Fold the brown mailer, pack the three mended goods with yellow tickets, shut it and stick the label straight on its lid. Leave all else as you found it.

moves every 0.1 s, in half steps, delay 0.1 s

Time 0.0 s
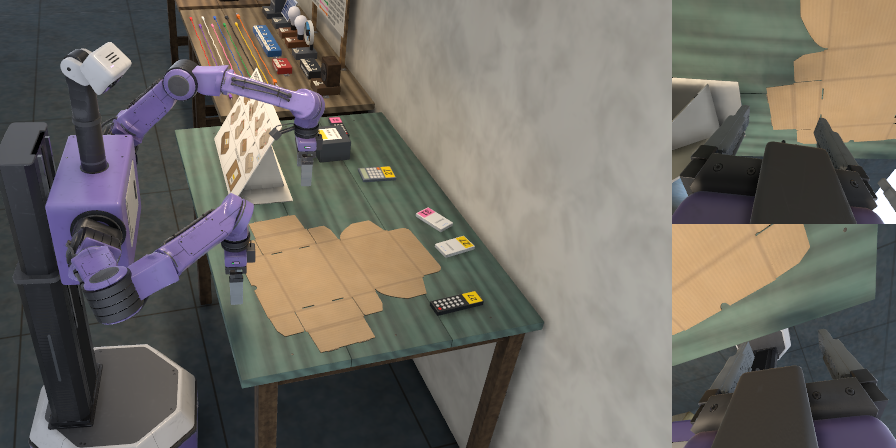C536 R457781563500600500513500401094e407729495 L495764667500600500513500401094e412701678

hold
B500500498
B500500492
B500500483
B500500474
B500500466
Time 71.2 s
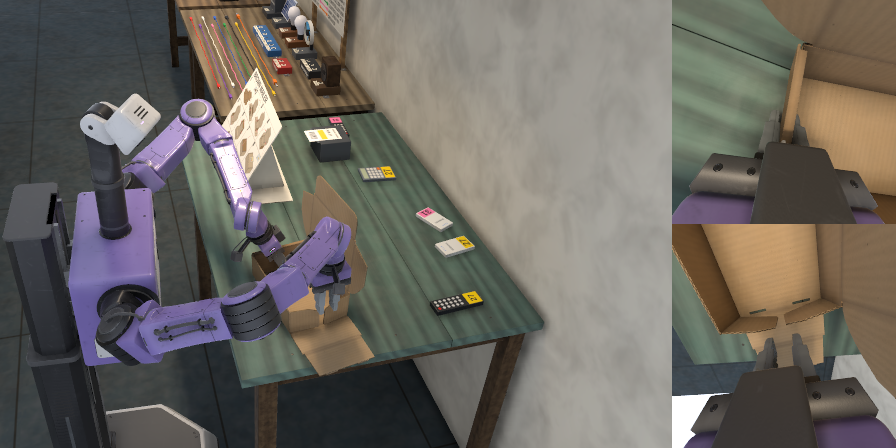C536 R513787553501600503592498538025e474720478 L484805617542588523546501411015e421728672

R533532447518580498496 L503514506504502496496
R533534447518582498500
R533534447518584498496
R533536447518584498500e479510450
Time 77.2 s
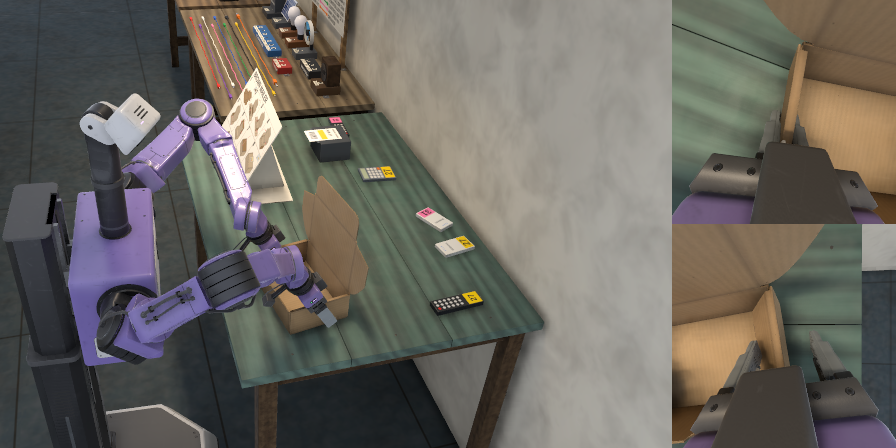C536 R512798562544587523545501411070e464705483 L484805617542588523546501411014e421728672

hold
hold
hold
R503504506498500500460
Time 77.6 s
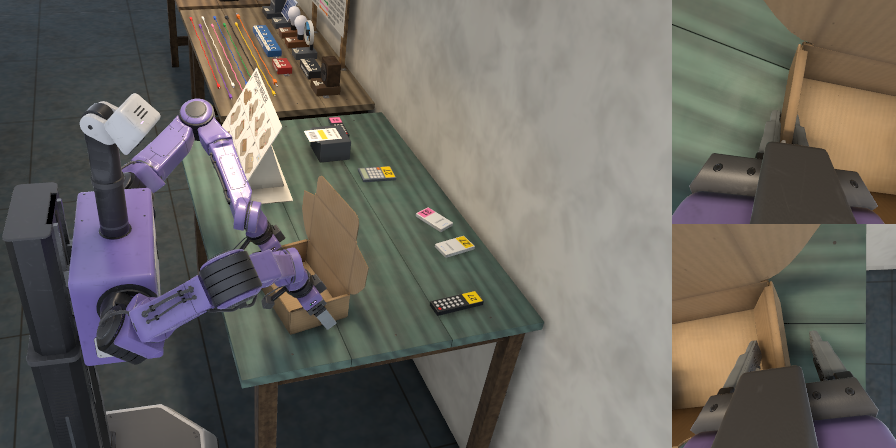C536 R511800563544587523545501411070e465705484 L484805617542588523546501411014e421728672

R503506512498500500460
R503504514498500500460
R507502505498500498475
R508500499
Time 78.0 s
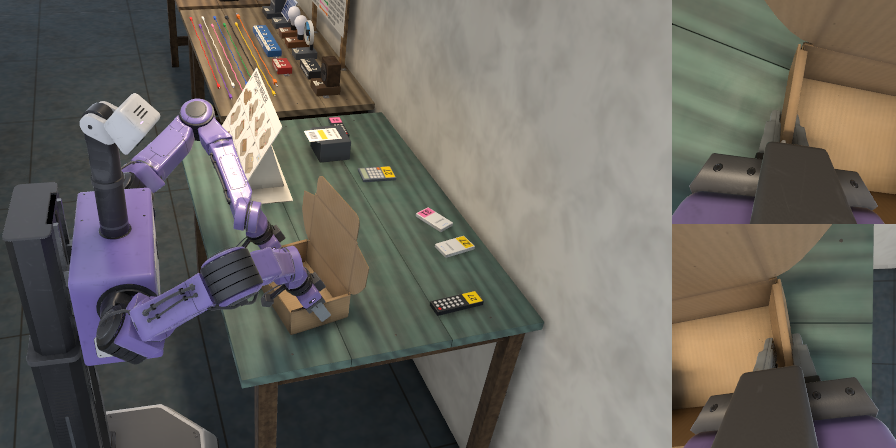C536 R511800565543587524546502411024e465706486 L484805617542588523546501411014e421728672

R508500499
R506500499
hold
R506502499494502497500 L502516504504502498500
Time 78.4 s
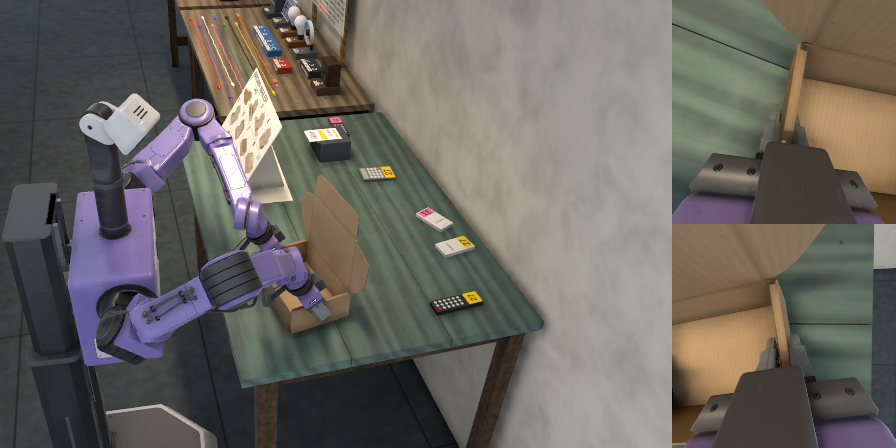C536 R511799564543587526546503411019e465706484 L484805617542588523546501411014e421728672

hold
hold
hold
hold
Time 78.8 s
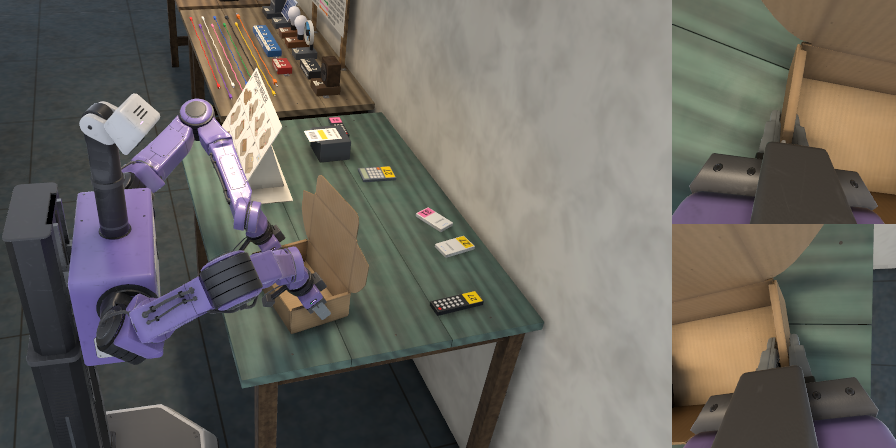C536 R511799564543587526546503411018e465706484 L484805617543588523546501411014e421728673

R506504499494502497510
R506506499494502497508
R506508499494502497500
R510512499495502490500
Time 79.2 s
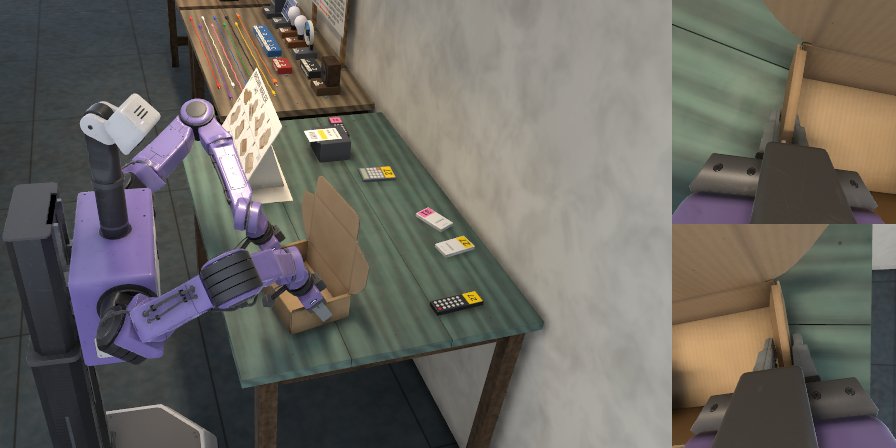C536 R511800564544587524546502411026e465706485 L484805617542588523546501411014e422728672

R514516497495500486500
R514514497
R512512497497500492474
hold
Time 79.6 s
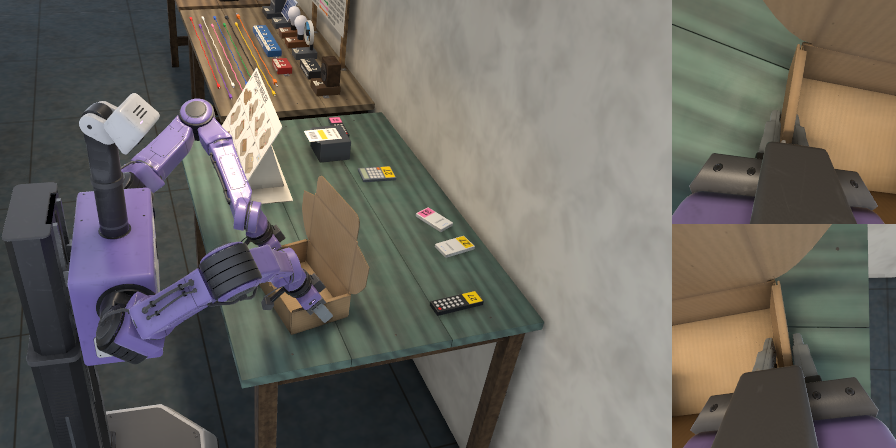C536 R512801565548584523546498411021e465705488 L484805617542588523546501411014e422728672

hold
R508508499
hold
R508506499
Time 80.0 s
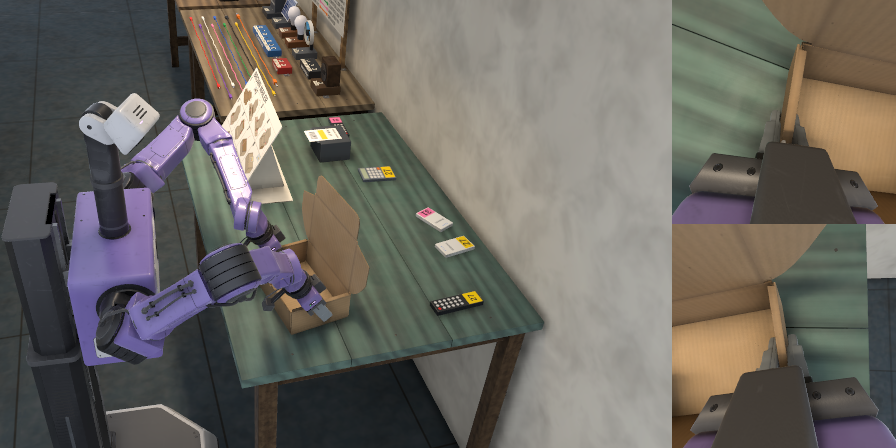C536 R512800564549584524546499411014e464705487 L484805617542588523546501411014e422728672

hold
hold
R506506499498500498500
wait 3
R506516499498500498506
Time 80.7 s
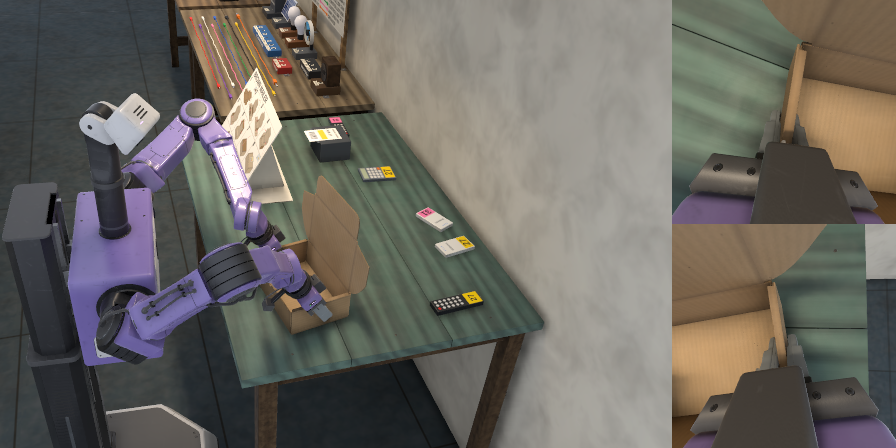C536 R512800564549584523546498411013e464704487 L484805617542588523546501411014e422728672

R506526499
R506538499
R506544499
R510538495491500491506
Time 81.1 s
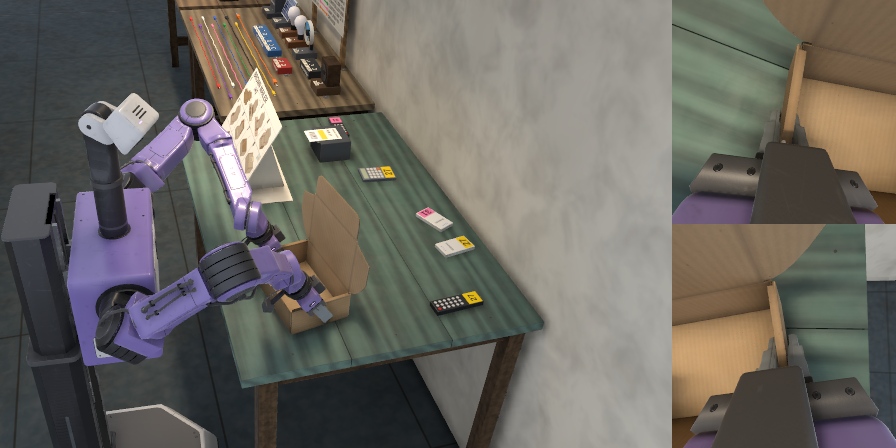C536 R513801564550583524546498411014e464704488 L484805617542588523546501411014e422728672

R517526488482500480510e502500540
R523506486475498466507
R525500486472498462513
R521506488479498468500
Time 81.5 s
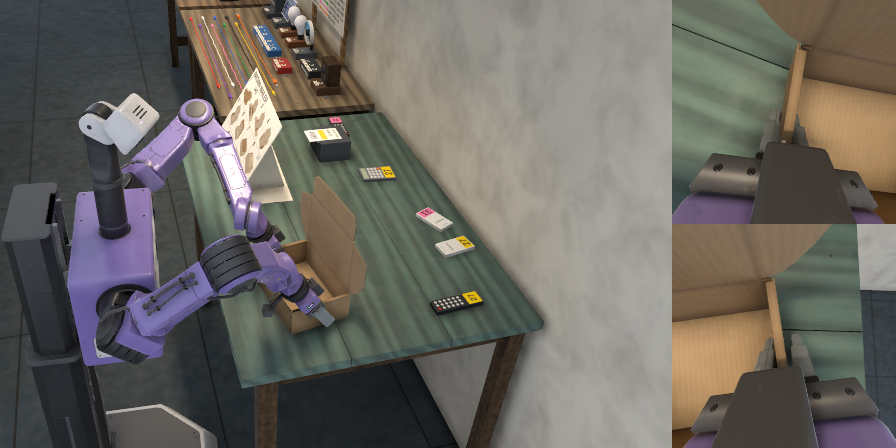C536 R514803563557580517546486412024e464704492 L484805617542588523546501411014e422728672

R517514490488500477508
R513524493
R511530493
R510532495
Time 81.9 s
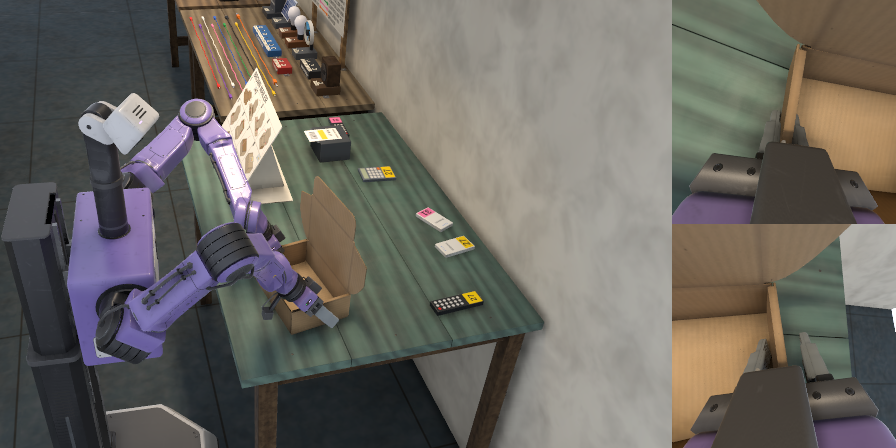C536 R515802562565575511544475414044e462702498 L484805617543588522546501411014e422728672

hold
hold
R512530495
hold
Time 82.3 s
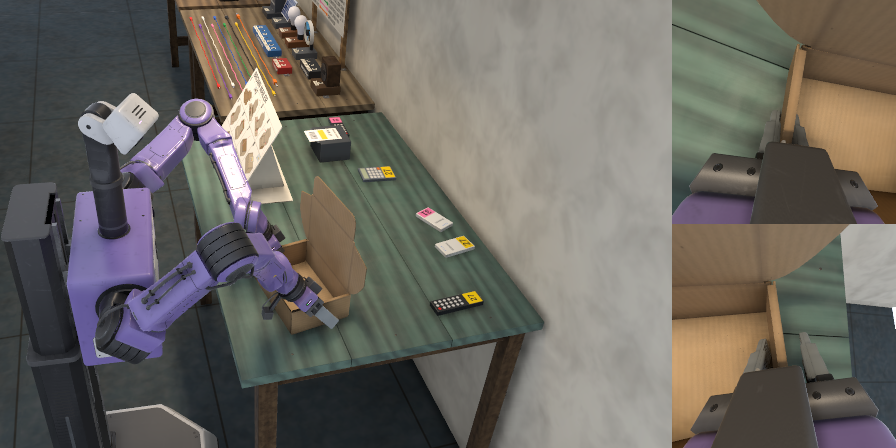C536 R515802562564576511545475414044e462702499 L484805617542588522545501411014e422728672

hold
R504524500511500507496 L502502504504500498520
R497520506518502522500 L502484504504498498500
R489516511525504536496e521522440 L502444504
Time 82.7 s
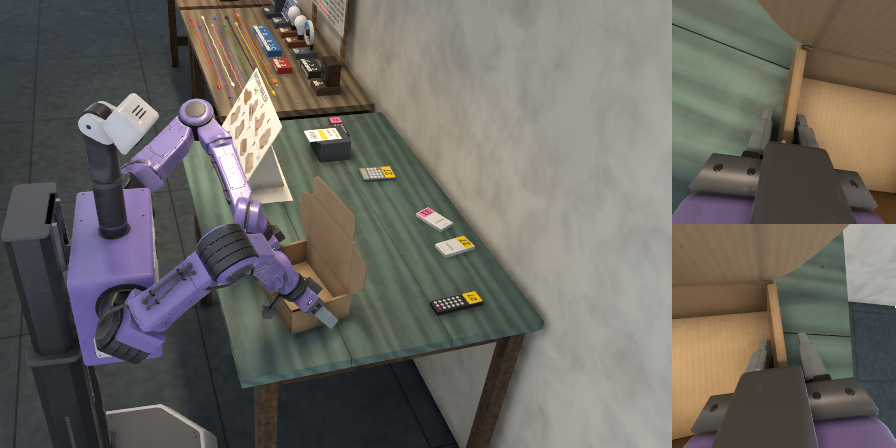C536 R514803562561578512546478414040e463702498 L484805617542588523546501411034e422728672

R485500515528504538500e520524434 L504400502
R491462513522502526500e504510435 L501370508
R497418510e483490441 L498364520
R496386504e467474447 L488374549
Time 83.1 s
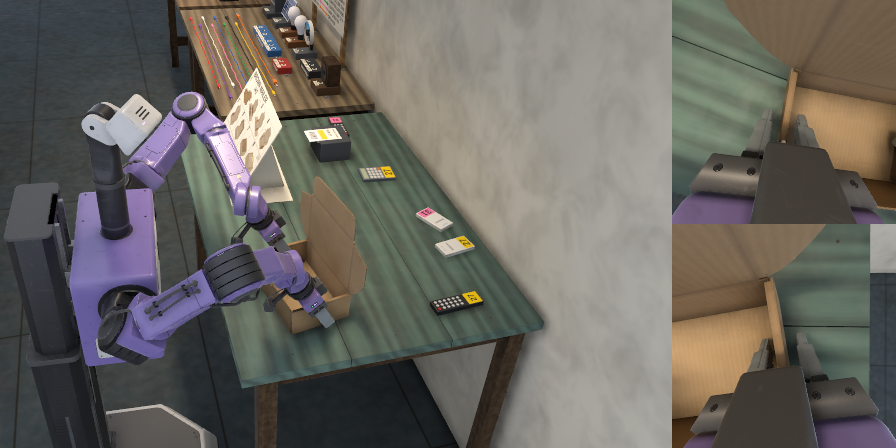C536 R513802563545587521546498411036e465705488 L484791618543587524546502411034e417723672

R496372502e464472453 L481384574
R498372502500500500497e464476459 L474394595
R500380502 L473400603
R500412502 L474402607
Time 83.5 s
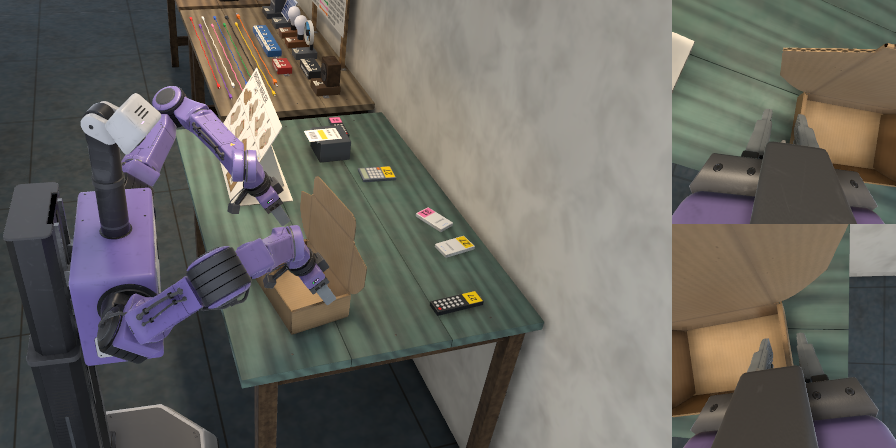C536 R512782564545587523546500411033e460701480 L481772629544587524546501411034e404722678

L473408603
L481432576
hold
L497488516
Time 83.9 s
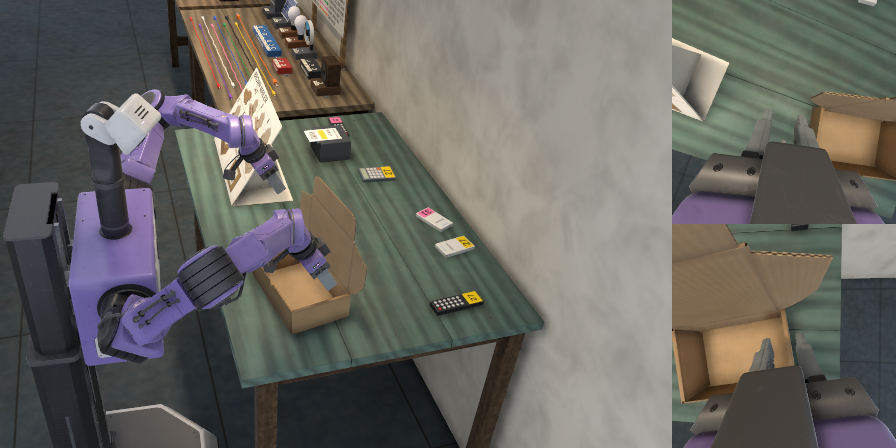C536 R512773564544587523546500411033e456700478 L477758644544587524546501411034e391728683

hold
hold
R500500500
hold
L498500500
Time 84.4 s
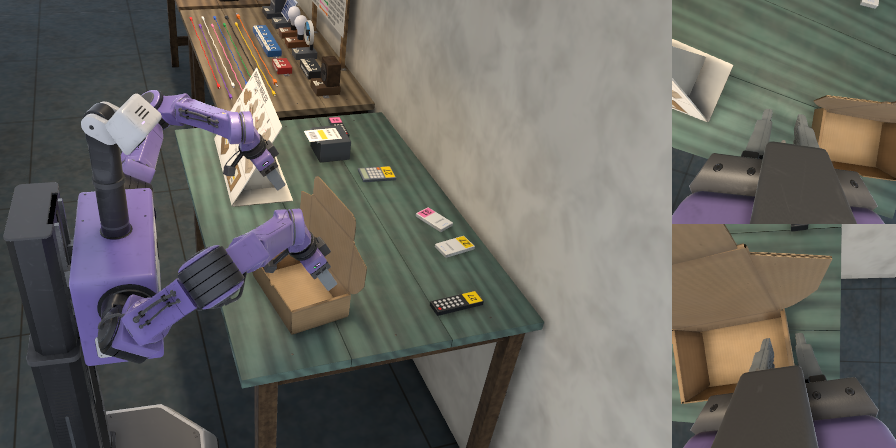C536 R512773564544587523546500411033e456700478 L477758645543587524546502411034e390728683

R500500498 L496500500
hold
hold
R500500498
hold
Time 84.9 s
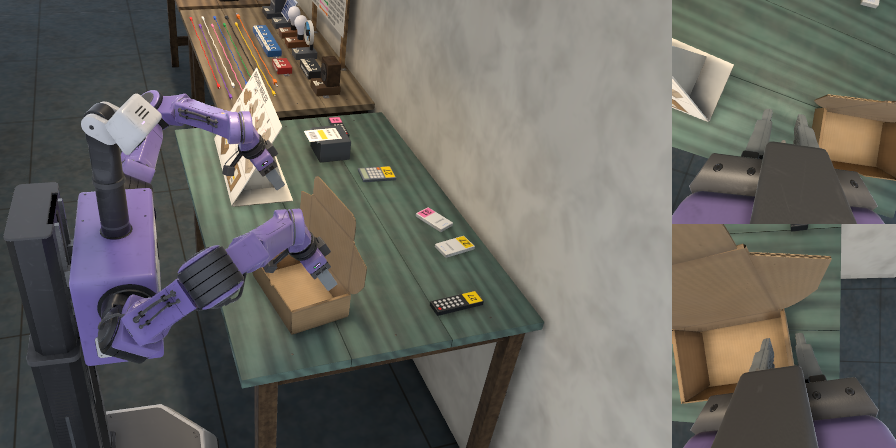C536 R512773564544587523546500411033e456700478 L477758645543587524546502411034e389728683

hold
R500498500 L500498498
R500490500e502492498 L500490498e504496502
R500476500e502478498 L500478500e504482502
R500462500e502462498 L500462500e502466502
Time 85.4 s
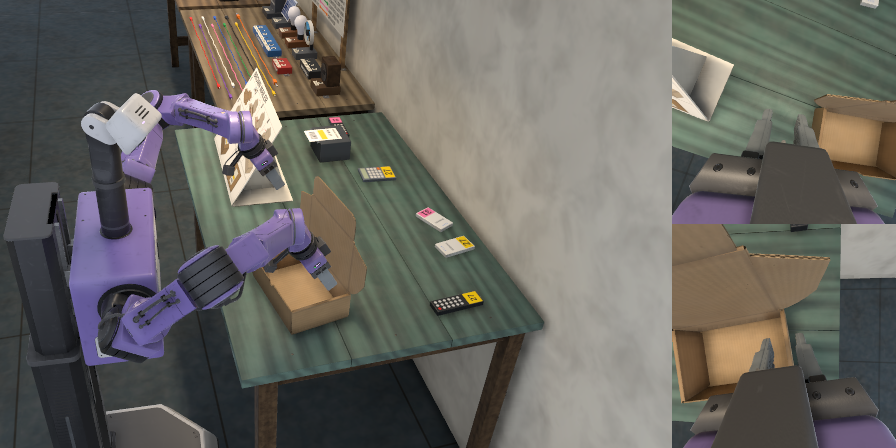C536 R512772564544587523546500411033e456699478 L477757645543587524546502411034e389728683

R500448500e500450498 L500448500e500452500
R498436500e496444498 L498434500e500442498
R498434500e496444498 L498434500e500442498
R500442500e498446498 L500440500e500444500
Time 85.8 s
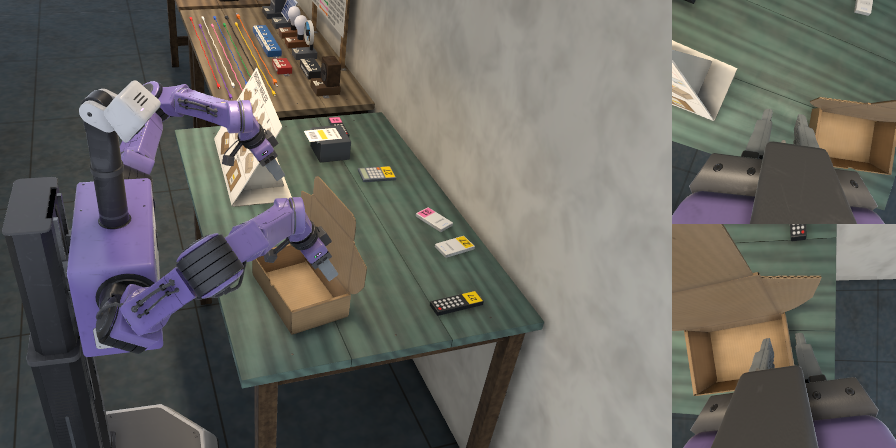C536 R512764564544587523546500411033e456693477 L477748645543587524546502411034e390722683

R500446500e500446500 L500446500e500446500
R500446500e500446500 L500448500e500446500
R500448500e500446500 L500448500e500446500
R500446500e500446500 L500446498e500446500
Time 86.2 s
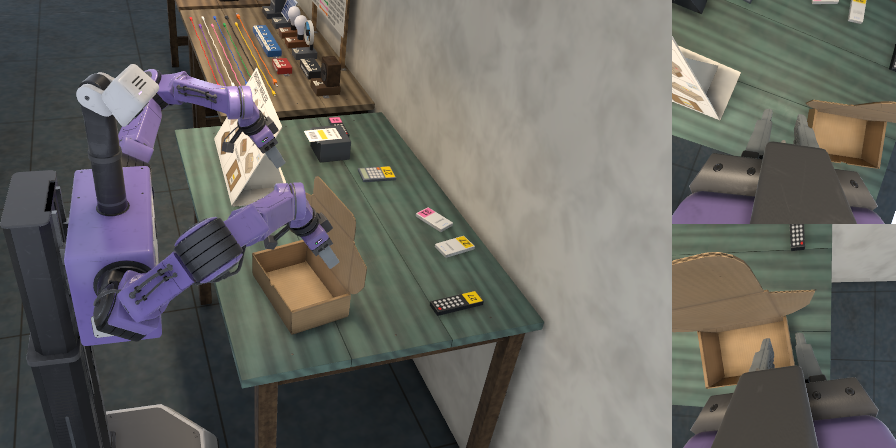C536 R512755564544587523546500411033e456684477 L477739645543587524546502411034e390713683

R500444500e500446498 L500444498e500446500
R500446500e500446500 L500446498e500446500
R500448500e500446500 L500448500e500448500
R500450500e500446500 L500450500e500448500
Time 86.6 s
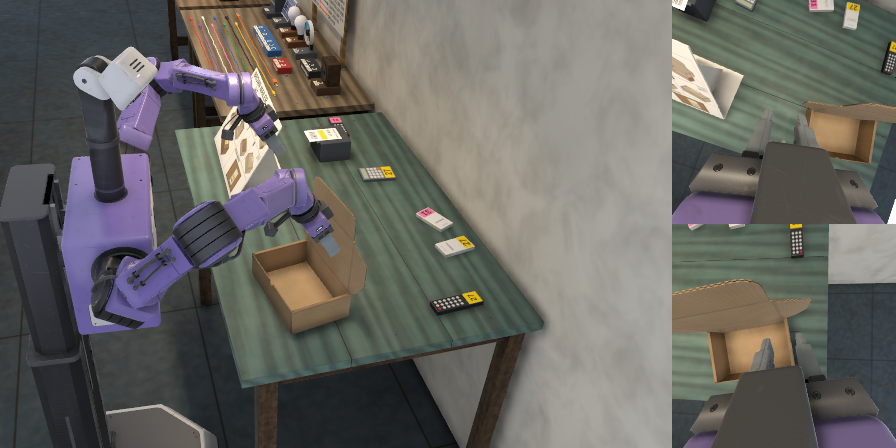C536 R512746564544587523546500411033e456676477 L477731645543587524546502411034e390704683

R500448500e500446500 L500448500e500448500
R500446500e500446498 L500448500e500446500
R500446500e500446498 L500446500e500446500
R500448500e500446498 L500448500e500446500
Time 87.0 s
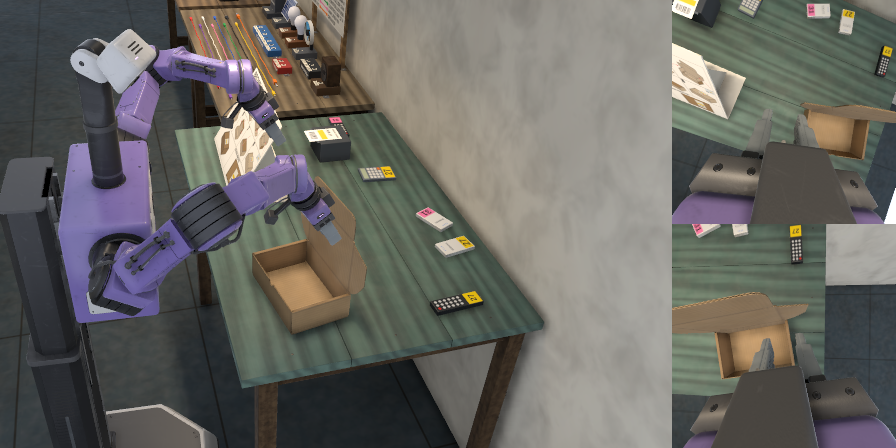C536 R512738564544587523546500411033e456667477 L477722645543587524546502411034e390696683

R500454500e502446500 L500454500e500450502
R500466500e504454502 L500466500e500460502
Re502470500
hold
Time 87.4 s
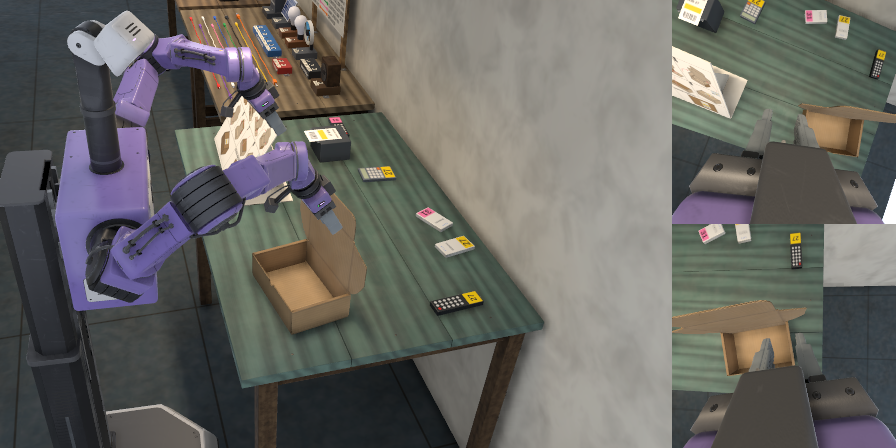C536 R512731564544587523546500411033e456659477 L477715645543587524546502411034e390688683

hold
L500498500
hold
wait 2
B500500503
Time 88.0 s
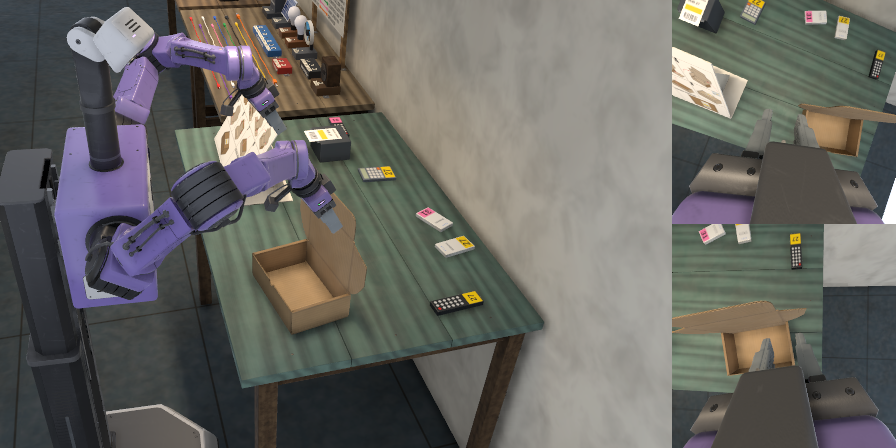C536 R512730564544587523546500411033e457657478 L477715645543587524546502411034e390687683

B499500512
B497500526
L496500502 B496500540
B495500551
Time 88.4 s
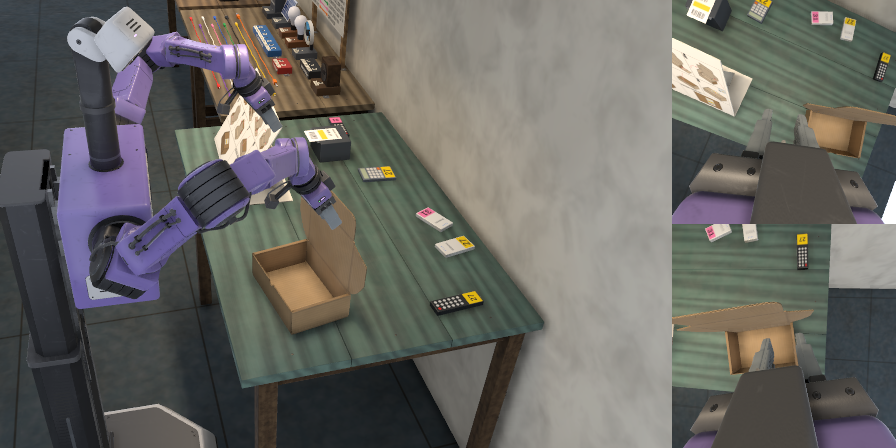C536 R511730569543587525550500413033e458657480 L472715649542587526550502414034e385686684

R496498504 B494500561
L498500502 B493500570
L498498500500498500500 B493499577
B493499581
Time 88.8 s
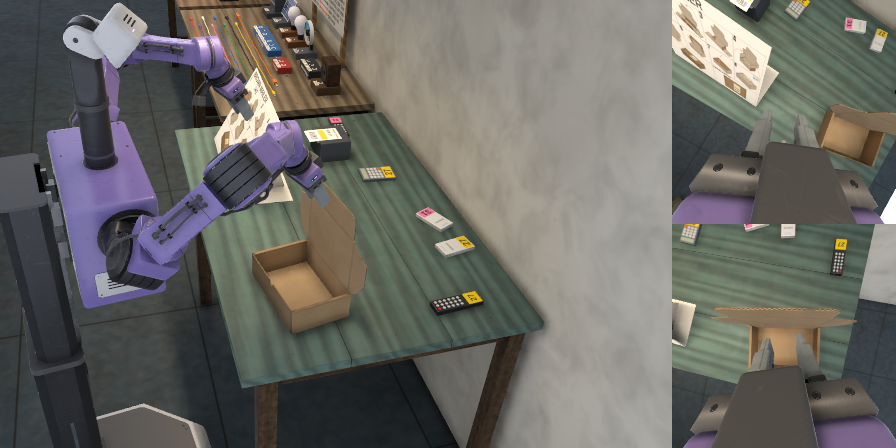C536 R503730592538587532564500424033e467657493 L451715663537587533565502424034e361687682

B492499582
B492499582
B492499579
B493499575
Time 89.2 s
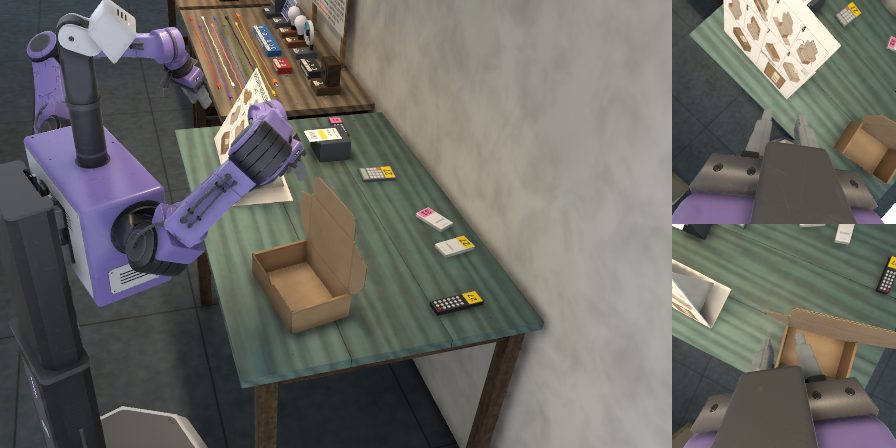C536 R488730618530587540580500440033e475657513 L420715675528587541581502441034e329687673

B493500568
B494500560
B495500549
B497500537
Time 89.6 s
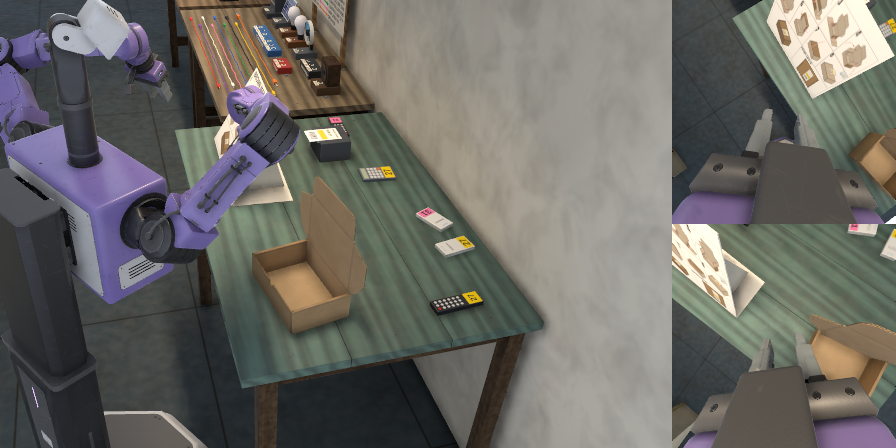C536 R471730635522587545590500456033e478657531 L394715679520587545590502457034e304687659

R502500498 L504500500 B498500524
B499500512
R504500498 L506500499500502500500 B505500507
R504500498 B516500512
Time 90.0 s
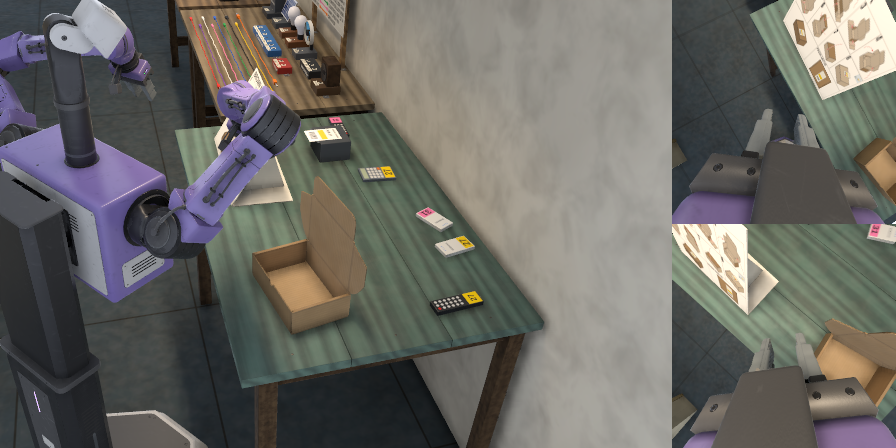C536 R465730640519587546592500462033e478657539 L385715679517587546593502463034e295686653

B529500523
L503504510500500500500 B540501534
R503506512 B551502543
B559503550
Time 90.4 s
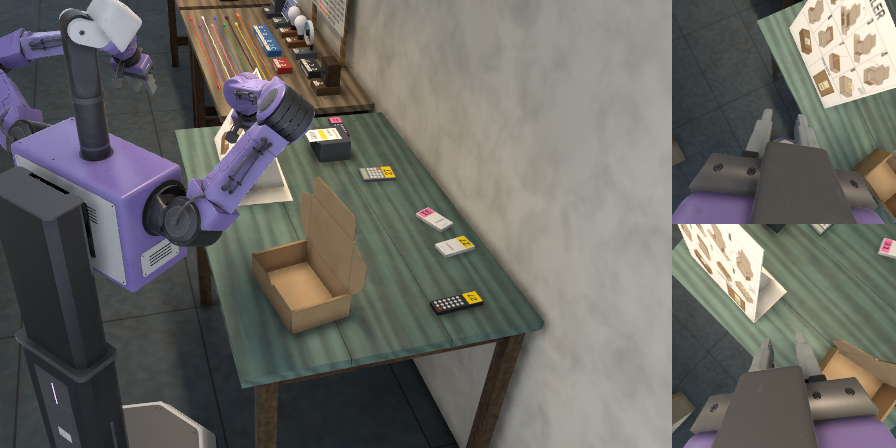C536 R466730656516587547595500468033e484657552 L384715689514587548595502469034e295687656

B566503554
R498500502 B569503556
B570504557
B568504556
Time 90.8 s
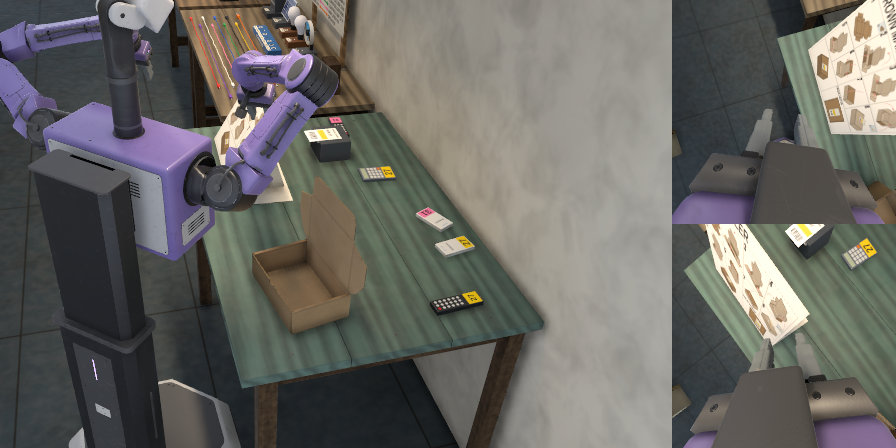C536 R462730692509587549599500483033e496657590 L376715712507587550599502484034e293687665

B564503552
L496500496 B557502545
B548502539
B537501531
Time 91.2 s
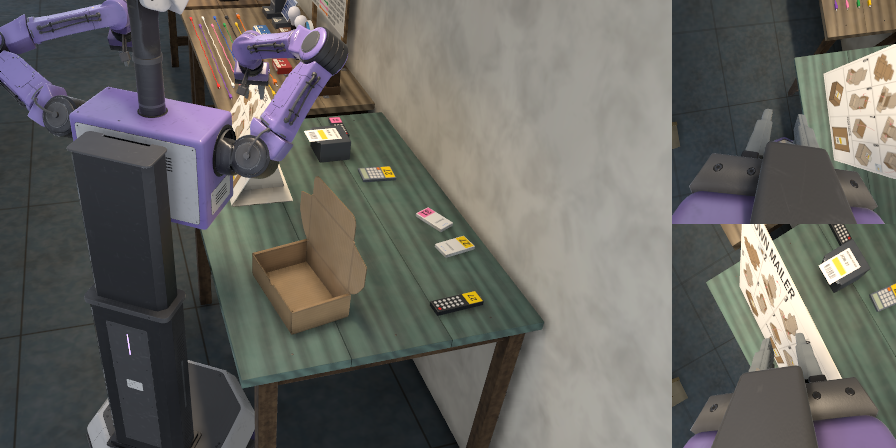C536 R454731725502587549600500497033e502657630 L366715733500587550600502498034e291687673

L499496494 B525501520
B512501510
R501496492 L501496494
hold
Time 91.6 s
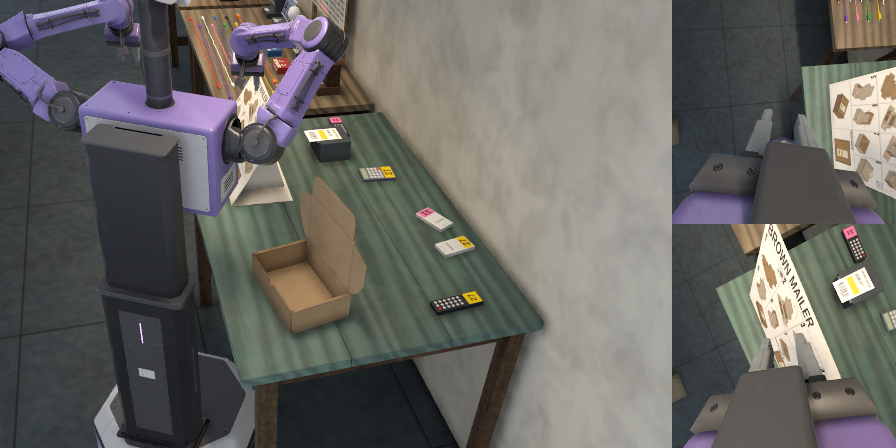C536 R450731736499587549600500503033e503657648 L361715739497587550600502503034e289687677

hold
hold
hold
hold
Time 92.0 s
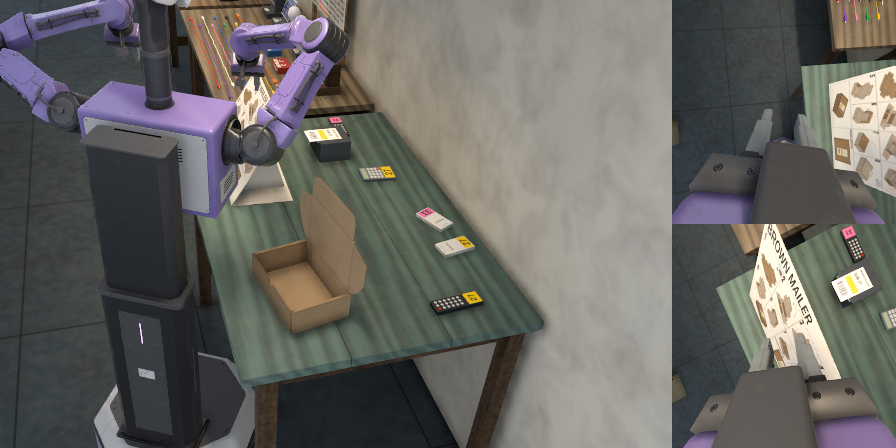C536 R450730735499587550600500503033e503657647 L362715738497587550600502503034e289687677

hold
hold
R545500486493484493540 B500500500
R590500474489466485540
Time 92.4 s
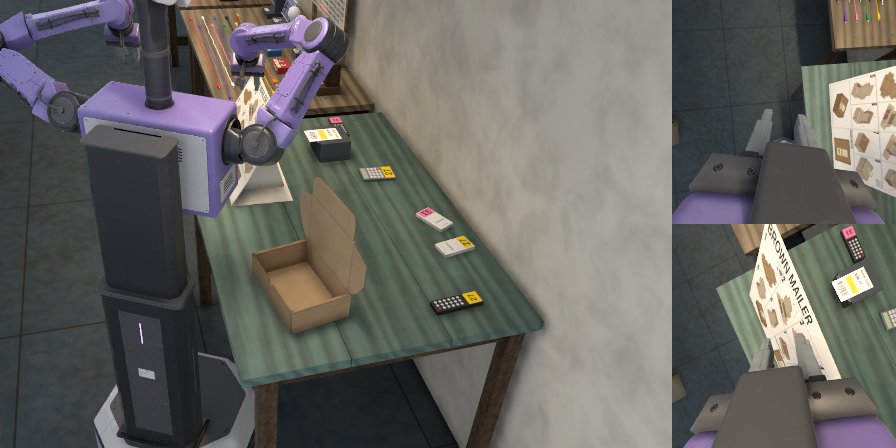C536 R450730734499587550600500503033e503657647 L362715738497587550600502503034e289687677

R629500464482452480540e606558446
R643502457482446478521e605568440
R647500455480446476500e593570441
R645502455480446474500e579566441
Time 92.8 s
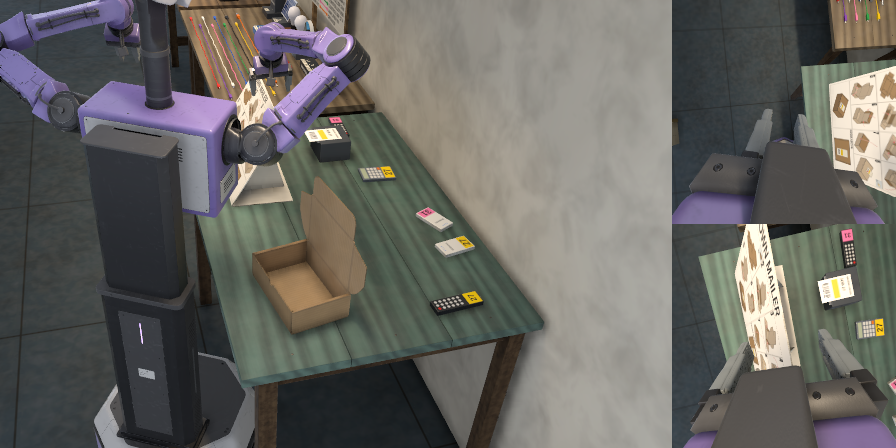C536 R469730729497591542596491527094e517664640 L362715738497587550600502503034e289687677

R639508463480446474500
R634520474480446474500
R628544492480446474500
R620568511480446474500
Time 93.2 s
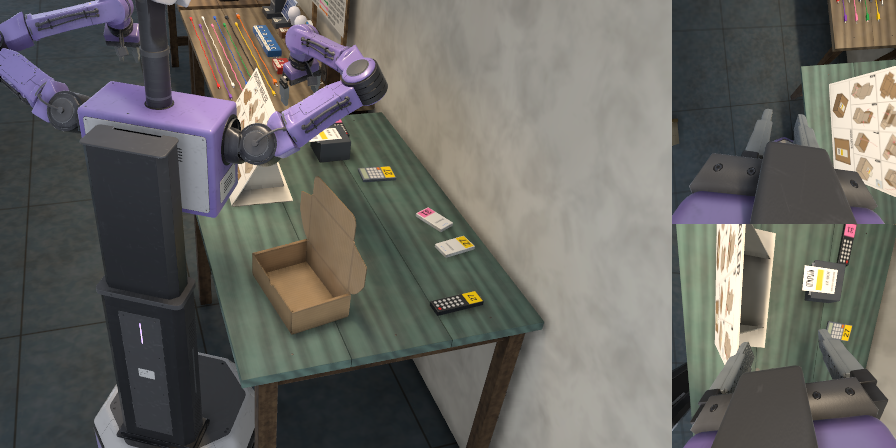C536 R491732724499595532581482555094e528674632 L362715738497587550600501503034e289687677

R611588528480444474500
R604598539480446474500e505542550
R602602543480446474500e501544556
R602602543482446474500
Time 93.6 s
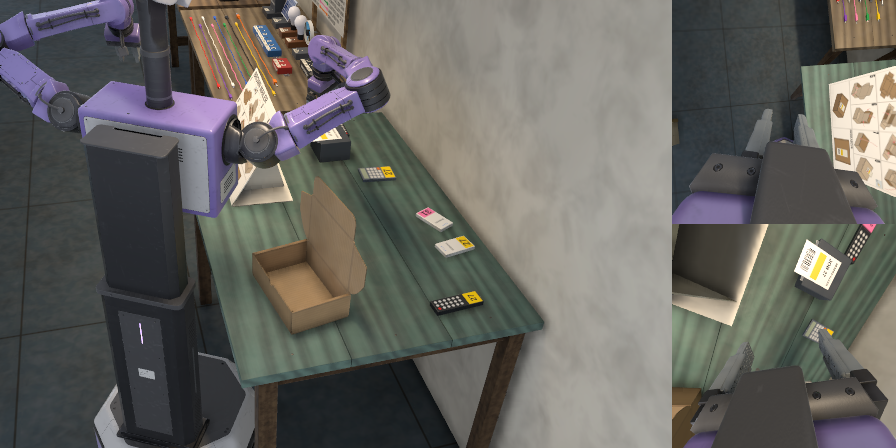C536 R509745728504598521558480579094e531681635 L362715738497587550600502503034e289687677

R602602543482444474500
R602602543482444476500
R602604543482446476500
R602602545484446475500
